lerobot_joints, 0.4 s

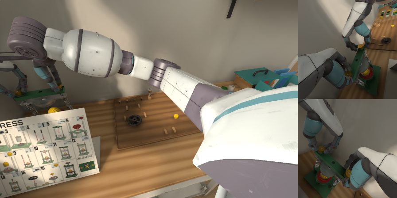R joints 93 39 -54 105 40 -103 67, 799 -190 294, 0 1 -100, 93 -37 0, 36, tips 21 30 153, 34 86 155, 9 86 154. L joints 102 12 -54 62 81 -80 -34, 886 -72 297, 1 2 -100, -24 97 1, 18, tips 24 -37 153, 35 -75 155, 8 -74 153. Torso joints 453. Base. Head -52 42. Camera 182 -65 637, 46 -59 -66, -79 -62 0
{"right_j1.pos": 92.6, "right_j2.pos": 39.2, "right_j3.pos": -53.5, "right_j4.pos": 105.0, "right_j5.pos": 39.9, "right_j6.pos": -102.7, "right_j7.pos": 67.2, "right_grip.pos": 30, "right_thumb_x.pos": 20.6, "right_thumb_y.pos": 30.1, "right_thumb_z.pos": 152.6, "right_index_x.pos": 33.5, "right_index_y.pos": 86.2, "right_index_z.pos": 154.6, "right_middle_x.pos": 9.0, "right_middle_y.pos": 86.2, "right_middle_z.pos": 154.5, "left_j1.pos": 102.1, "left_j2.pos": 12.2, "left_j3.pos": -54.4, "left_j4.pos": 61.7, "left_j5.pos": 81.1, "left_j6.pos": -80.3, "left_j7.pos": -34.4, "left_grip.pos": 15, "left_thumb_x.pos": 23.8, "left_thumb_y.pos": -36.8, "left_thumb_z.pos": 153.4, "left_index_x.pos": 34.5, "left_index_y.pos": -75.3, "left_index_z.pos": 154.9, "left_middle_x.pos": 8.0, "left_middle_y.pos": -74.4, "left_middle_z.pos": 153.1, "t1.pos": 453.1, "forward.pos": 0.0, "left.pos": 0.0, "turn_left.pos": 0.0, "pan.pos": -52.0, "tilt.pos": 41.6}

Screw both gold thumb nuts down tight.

{"right_j1.pos": 92.7, "right_j2.pos": 39.0, "right_j3.pos": -53.6, "right_j4.pos": 104.9, "right_j5.pos": 39.8, "right_j6.pos": -102.9, "right_j7.pos": 67.2, "right_grip.pos": 30, "right_thumb_x.pos": 20.4, "right_thumb_y.pos": 29.7, "right_thumb_z.pos": 152.8, "right_index_x.pos": 33.7, "right_index_y.pos": 86.5, "right_index_z.pos": 154.5, "right_middle_x.pos": 8.5, "right_middle_y.pos": 86.8, "right_middle_z.pos": 154.6, "left_j1.pos": 103.7, "left_j2.pos": 8.6, "left_j3.pos": -52.7, "left_j4.pos": 52.3, "left_j5.pos": 87.2, "left_j6.pos": -87.0, "left_j7.pos": -52.6, "left_grip.pos": 17, "left_thumb_x.pos": 20.0, "left_thumb_y.pos": -36.0, "left_thumb_z.pos": 153.4, "left_index_x.pos": 34.8, "left_index_y.pos": -75.4, "left_index_z.pos": 154.1, "left_middle_x.pos": 7.9, "left_middle_y.pos": -76.8, "left_middle_z.pos": 153.1, "t1.pos": 453.1, "forward.pos": -0.2, "left.pos": -0.1, "turn_left.pos": 0.0, "pan.pos": -52.0, "tilt.pos": 41.6}
